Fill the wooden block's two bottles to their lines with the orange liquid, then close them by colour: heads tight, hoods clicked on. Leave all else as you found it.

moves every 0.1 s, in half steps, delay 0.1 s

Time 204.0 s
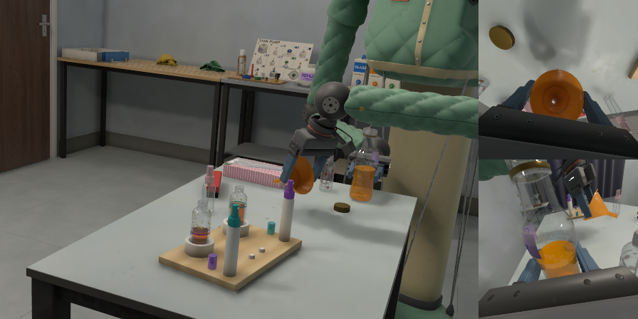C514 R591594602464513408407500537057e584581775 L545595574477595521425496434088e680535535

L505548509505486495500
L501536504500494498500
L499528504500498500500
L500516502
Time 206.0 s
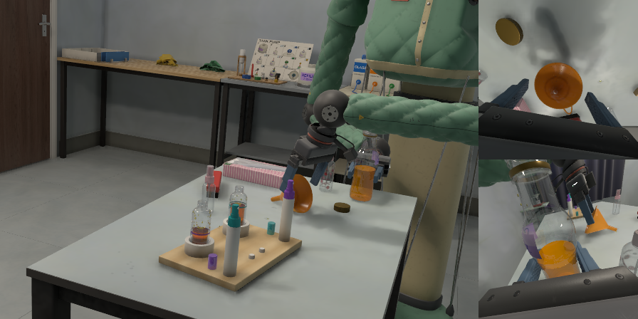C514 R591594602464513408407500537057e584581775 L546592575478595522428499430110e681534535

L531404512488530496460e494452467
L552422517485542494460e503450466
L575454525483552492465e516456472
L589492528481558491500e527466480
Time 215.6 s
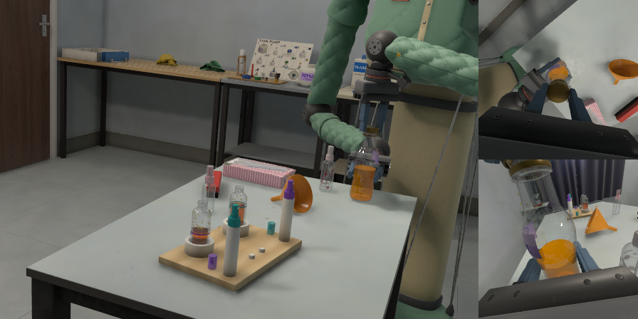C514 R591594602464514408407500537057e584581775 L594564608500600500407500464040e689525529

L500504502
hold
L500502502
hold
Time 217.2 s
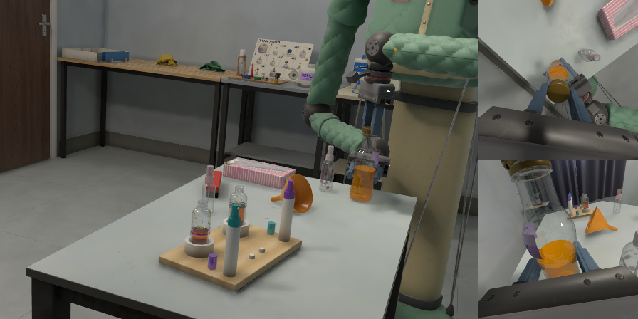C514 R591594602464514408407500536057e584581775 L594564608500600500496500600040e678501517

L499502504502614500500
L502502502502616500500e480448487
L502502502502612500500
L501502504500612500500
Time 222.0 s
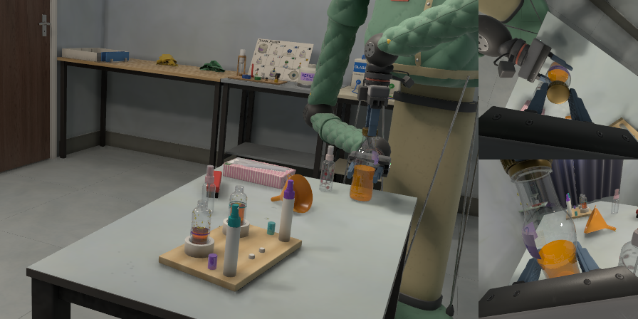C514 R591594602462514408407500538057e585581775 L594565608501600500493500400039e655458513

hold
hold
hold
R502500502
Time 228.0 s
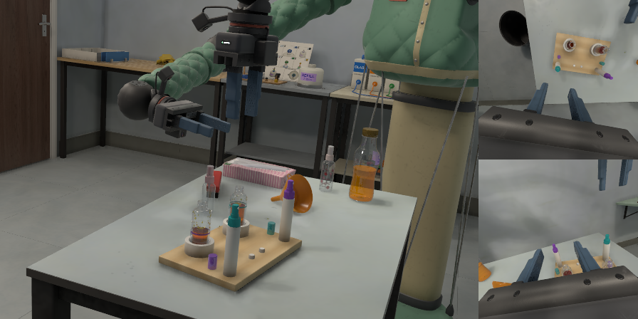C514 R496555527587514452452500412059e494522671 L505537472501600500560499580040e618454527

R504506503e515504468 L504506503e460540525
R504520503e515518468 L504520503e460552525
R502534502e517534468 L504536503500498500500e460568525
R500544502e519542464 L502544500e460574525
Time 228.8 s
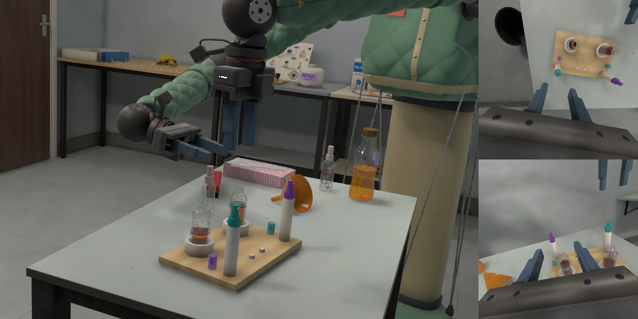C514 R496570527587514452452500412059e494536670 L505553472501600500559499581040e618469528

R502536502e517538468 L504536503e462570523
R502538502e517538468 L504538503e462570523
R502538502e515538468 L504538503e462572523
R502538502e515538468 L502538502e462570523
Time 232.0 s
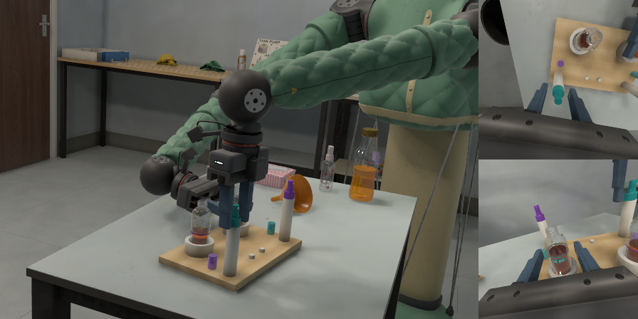C514 R511595518587514452452500412059e499560665 L506584472500600500559500581040e617497528

R502496502500500500473 L504496503500500500476
hold
hold
hold
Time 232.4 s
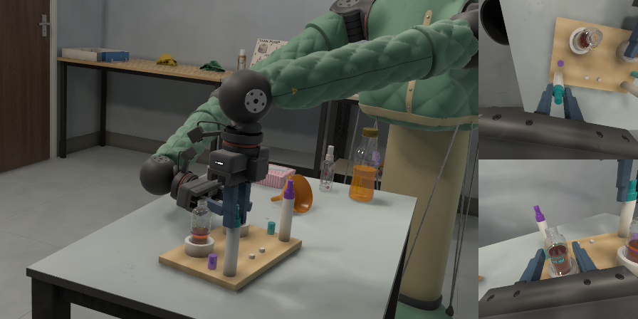C514 R512595518587514453452501412036e499560665 L506584472500600500559500581021e617497528

hold
L502496502500500500493
R502498502500500500496 L502496502500500500504
hold
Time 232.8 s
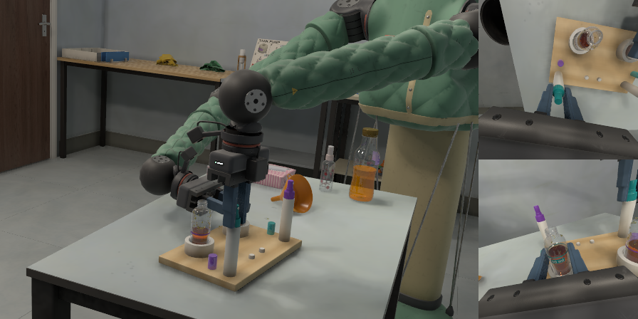C514 R511595518587514453452501412035e499560665 L506584471500600500559500581020e617497528

hold
hold
hold
hold
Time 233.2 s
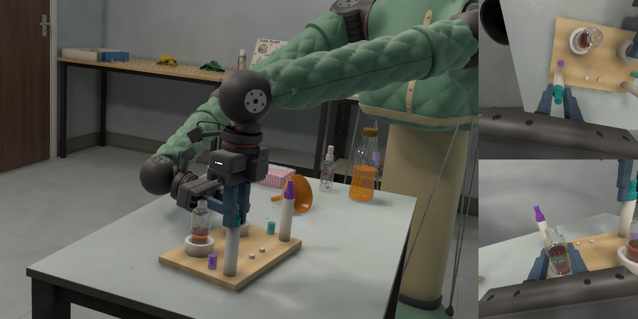C514 R512595518587514453452501412035e499560664 L506584471500600500559500581020e617497528

L503488505
L503478505
L502458502e469496520
L502440500
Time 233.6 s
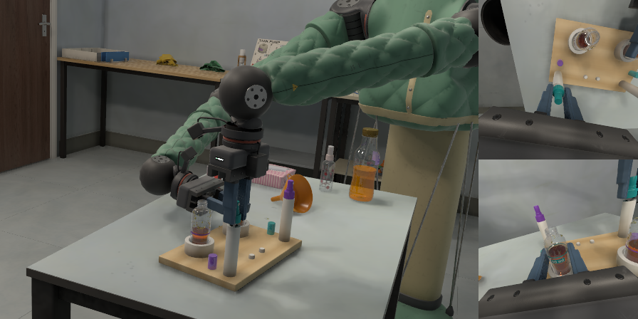C514 R511595518587514453452501412035e499560664 L506581472500600500559500581020e618494528

L502414500
L503404505
L501404506e476474515
L501418510500498500500e475474517
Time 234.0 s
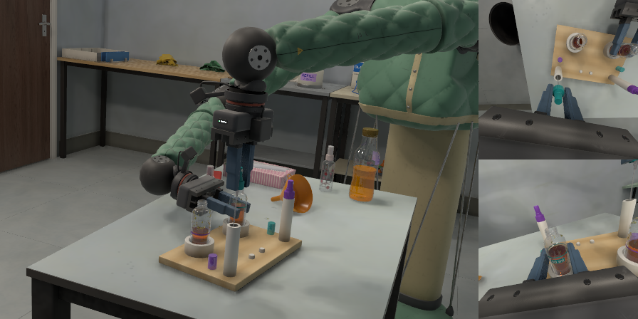C514 R512595518587514453452501412035e499560664 L506563472500600500559500581020e621484526

L503440525500494500500e483484510
L504462543500488500500
L505484569500480500500
L506496590500472500500
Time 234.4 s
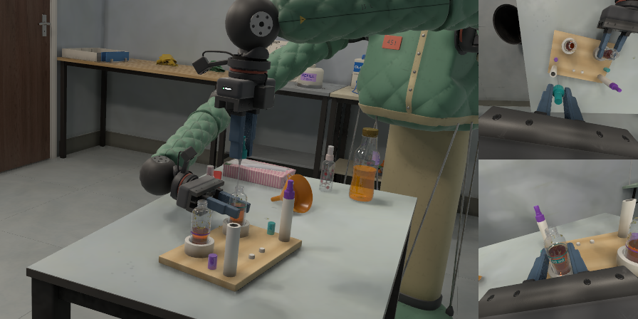C514 R512595518587514453452501412035e499560664 L506555480500600499552501585020e625477524

L506502600500470500500e502492498
L506504604502468500500
L506504606502468500500
L508506604502468498500e495500503
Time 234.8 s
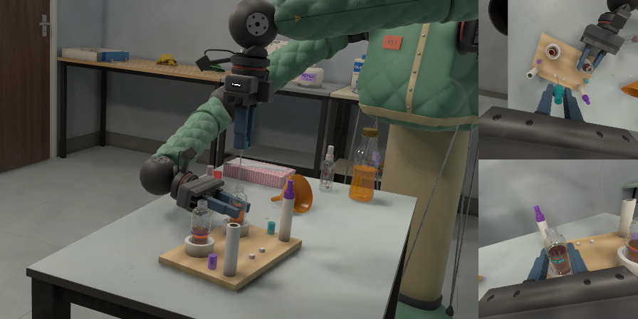C514 R511595518587514453452501412035e499560664 L508556501500600499532501595020e631472522

L505506598502472498500e483498508
L504504587500474500500
L503500563500480500500
L504500541502488500500
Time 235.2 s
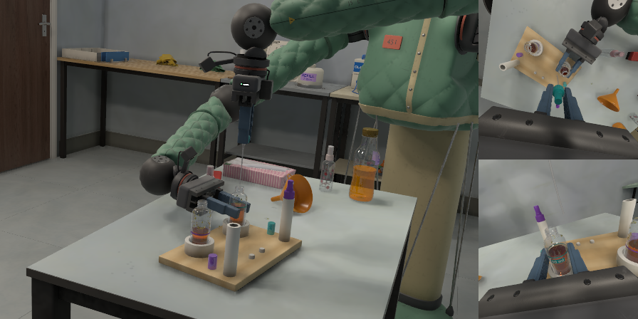C514 R511595518587514453452501412035e499560664 L508557518500600499514501599020e632468523

L503500523502494500500
hold
hold
hold
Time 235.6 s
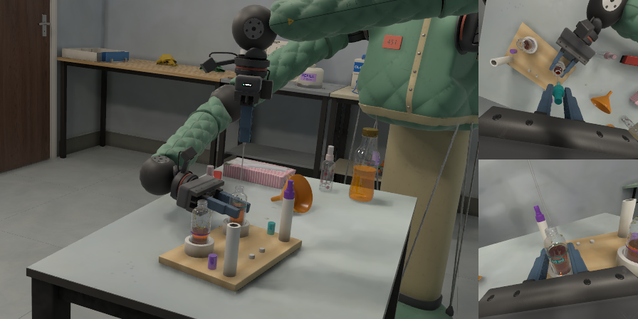C514 R511595518587514453452501412035e499560664 L509558520500600500511500599020e632468522

hold
hold
hold
hold
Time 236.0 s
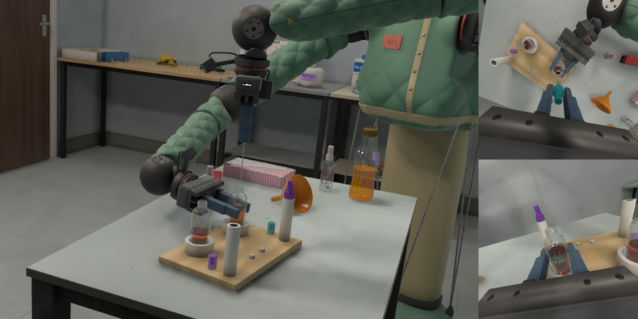C514 R511595518587514453452501412035e499560664 L509558520500600500511500599020e632468522

hold
L500498502
L499504504
L499512506
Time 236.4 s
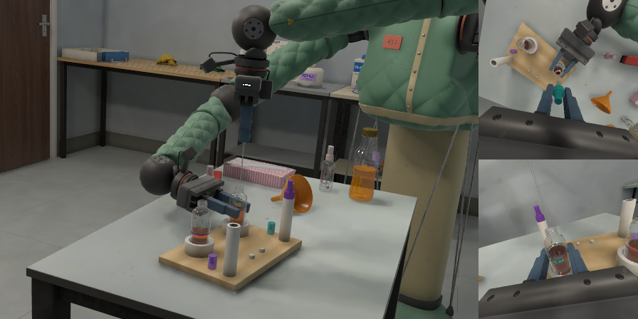C514 R511595518587514453452501412035e499560664 L508558520500600500511500599020e632469523

L501522504
L502540502e475532507
L502556500498500500500
L500564498
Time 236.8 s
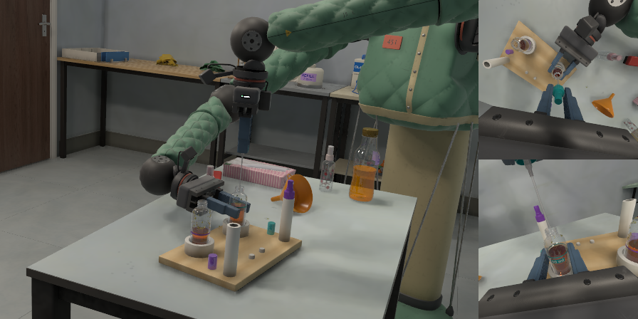C514 R511595518587514453452501412035e499560664 L508566521500600500511500599020e630472523

L501566496
L502558498
L502542500e479540507
L502526502e477528509
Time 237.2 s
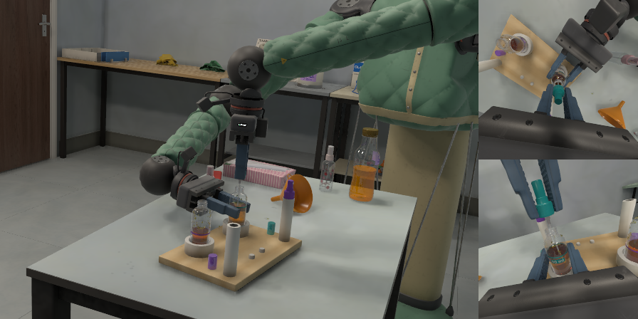C514 R511595518587514453452501412035e499560664 L508579520500600500511500599020e628479523

L502512500500494500500
L502504500500460500500
L502502502500422500500e479514509
L502500502500402500500
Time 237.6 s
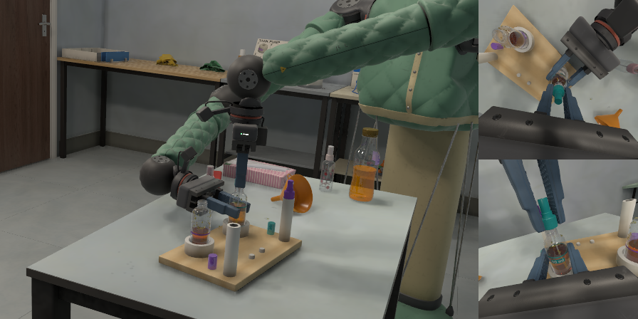C514 R511595518587514453452501412035e499560664 L508581520500600500484500599020e627480523

L500496502500400502500e476500511
L502498502500398502500
L501496504500398500500e478502511
L501500504500396500500
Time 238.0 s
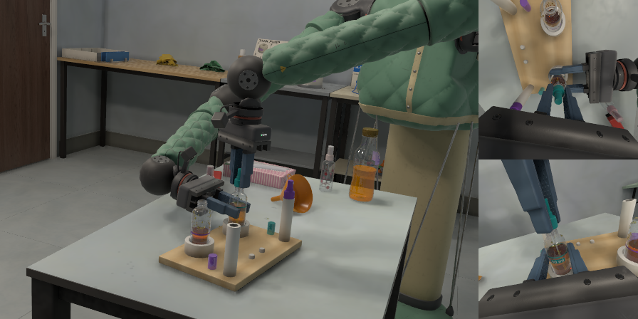C514 R511595518587514452452501412035e499560664 L508582520500600500423500564020e626476524

L500498502500398500500e474504513
L500498502500400500500
L498496500500396500500e474500515
L500498500500398500500
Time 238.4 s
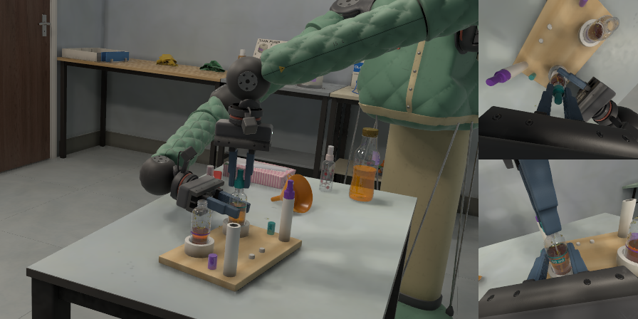C514 R511595518587514453452501412035e499560664 L508582520500600500400500495020e624473525

L500496500500398502500e476500513
L502498500498398502500
L504496501498396500500e478500513
L504498503500400500500e474500515
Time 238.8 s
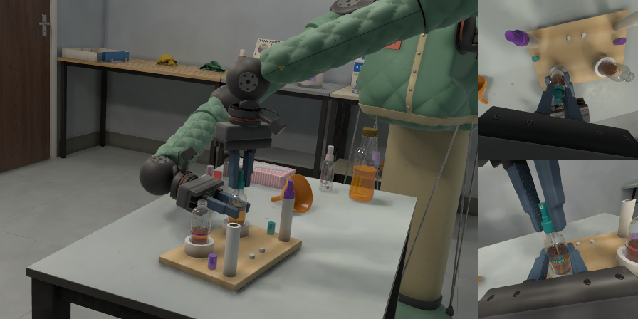C514 R511595518587514452452501412035e499560664 L508582520500600500429500430020e622469527

L502498502500406500500
L500498502500438500500
L500500502
L502502500
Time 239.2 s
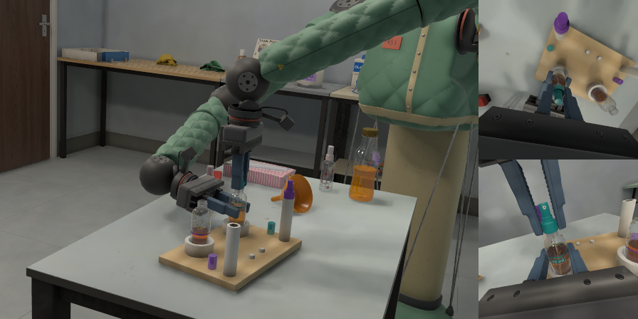C514 R511595518587514453452501412035e499560664 L508583520500600500466500406020e620467529

L502502500
hold
hold
L502498502500544502500e490532499
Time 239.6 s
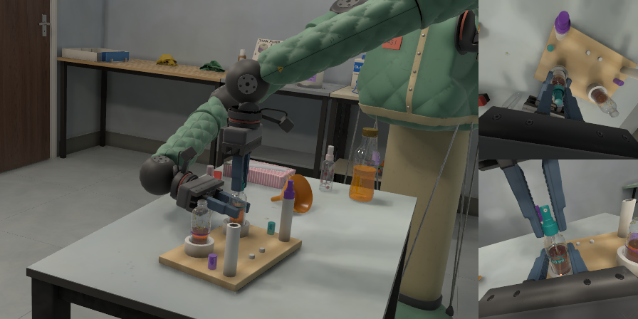C514 R511595518587514452452501412035e499560664 L508583520501600500466500406020e620467529

L502498502500590502500
L502500502500612500500e495546495
R502498502500500500500 L502500500500616500500
L502500502500616502500e495544495
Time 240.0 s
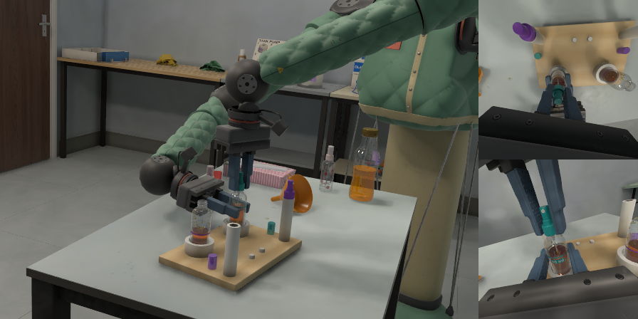C514 R511595518587514452452500412035e499560664 L508583520501600500413501450020e622471527

L502500500500616502500
L502500500500616500500e494544497
L502498500500614500500e492540499
L502498500500616500500
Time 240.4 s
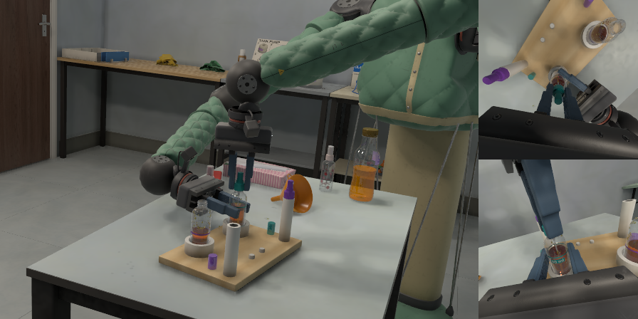C514 R511595518587514452452500412035e499560664 L508583520501600500405501530020e625476525

L502498500500614500500e496538499
L502498500500614500500
L502498500500616500500e494536501
L502498500500614500500e492530503
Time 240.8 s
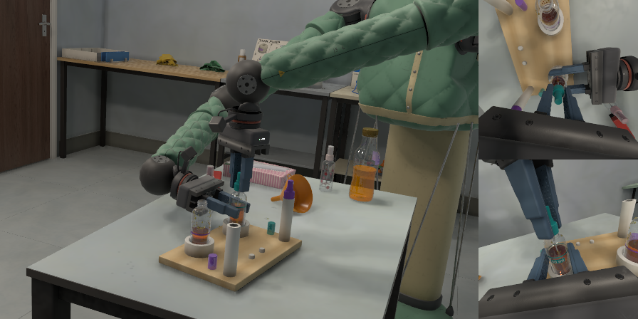C514 R511595518587514452452500412035e499560664 L508583520501600500456500590020e627480524

L502498500500616500500
L502498500500614500500e490534503
L502498500500614500500
L500498500500614500500e489532505
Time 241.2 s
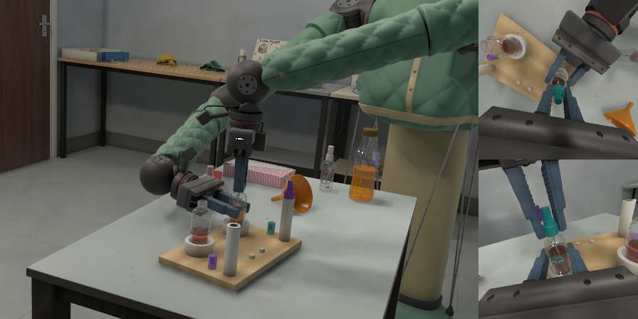C514 R511595518587514452452500412035e499560664 L508584520500600500536500593020e628483523

L500498500500612500500e485528506
L500498500500612500500
L500498500500616500500e485528506
L500498500500614500500
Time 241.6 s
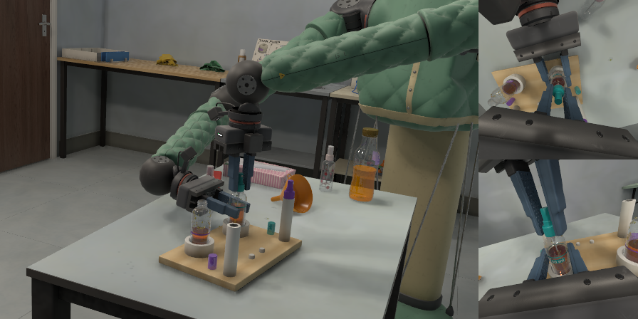C514 R511595518587514452452501412035e499560664 L508584520501600500593499538020e628486522

L500498500500614502500e489526505
L500498500500614502500
L500498500500614500500e485524506
L500498500500614500500
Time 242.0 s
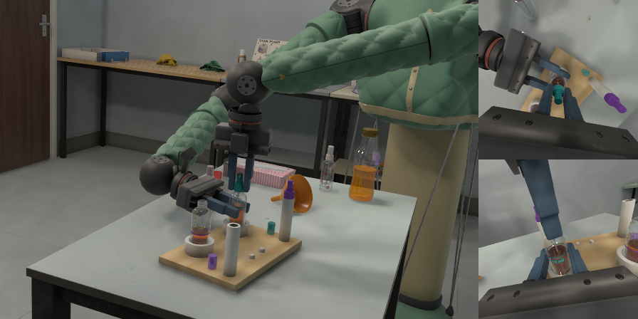C514 R511595518587514452452501412035e500560664 L508584520500600500591500458020e629488522

L500498502500614500500e485522506
L502498502500614502500
L500498502500608502514e487522506
L500498500500568500500
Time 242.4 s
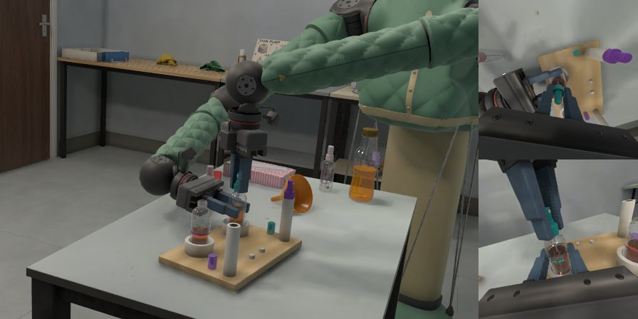C514 R511595518587514452452500412035e499561664 L508584520500600500534500406025e630490522

L500496502
L501496504498504500500
hold
L502496502500500500500
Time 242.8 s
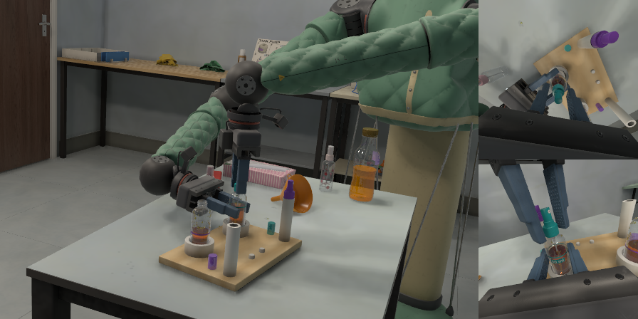C514 R511595518587514452452500412035e499560664 L508584520500600499522499403034e629489522

hold
hold
L502498500500456500500
L502498500500410502500e481510507
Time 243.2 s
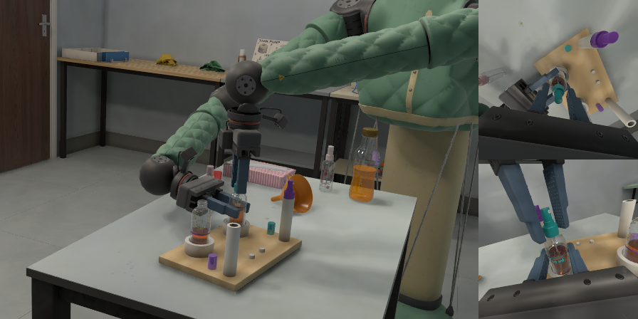C514 R511595518587514452452500412035e499560664 L508584520500600500532500405034e629490522

L502496500500388502500
L502494502500386500500e481504507
L504500501500388500500
L502498500498388500500e478504511
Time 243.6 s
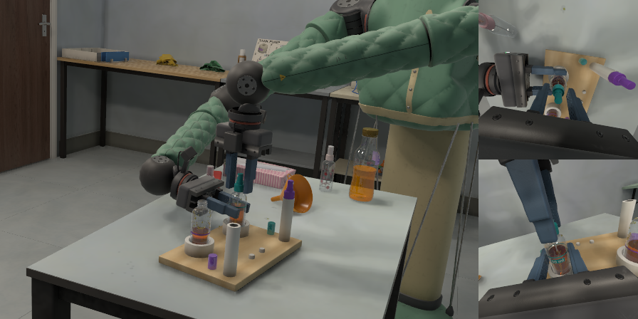C514 R511595518587514452452500412035e499560664 L508584520500600500591500458034e629488522

L504498503500390500500
L502494502500388500500e479508509
L502496500500386500500e483502510
L502496502500388500500
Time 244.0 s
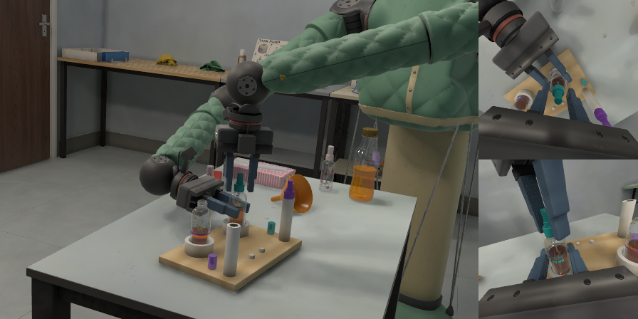C514 R511595518587514452452500412035e499560664 L508584520500600500593500536034e628485522

L502496502500388500500e481508509
L504496503500388500500
L502496502500388500500e476502511
L502498502500388500500
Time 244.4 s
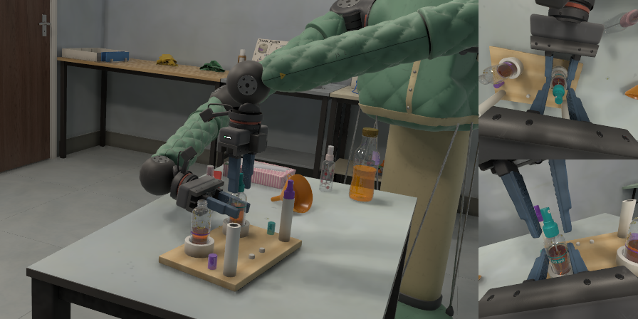C514 R511595518587514452452500412035e499560664 L508584520500600500539500592034e628483523

L500496502498390500500e478504511
L502498502500388500500e476504511
L501496504500388500500
L502496502500386500500e478502511
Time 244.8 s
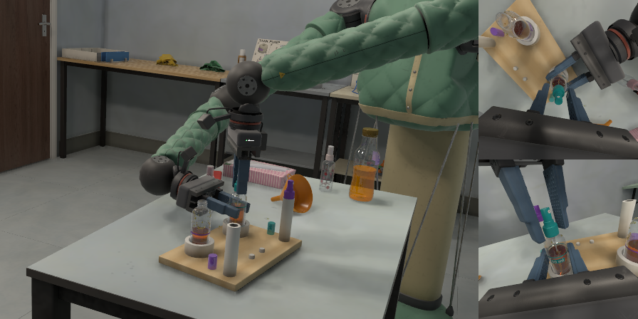C514 R511595518587514452452500412035e499560664 L508584520500600500462500593034e626480524

L502496502500386500500
L500494502498386502500e478500511
L502498502498386500500
L500496502500394500500e476502513
